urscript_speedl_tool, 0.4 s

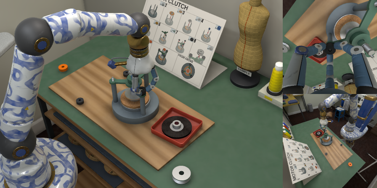R -49 914 1075, -1 100 0, 39 0 92, 24, tips 0 -19 146, 18 9 146, -17 10 146. Base. Camera 1872, -4 66 75, 100 5 0

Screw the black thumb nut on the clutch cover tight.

speedl(in_tool([0.001, -0.002, 0.000, 0.01, -0.01, 2.09]), a=5)
rq_move(239)
set_thumb([0.000, 0.000, 0.000])
set_index([0.000, 0.000, 0.000])
set_middle([-0.004, 0.001, 0.000])
set_base([0.000, 0.000, 0.000])
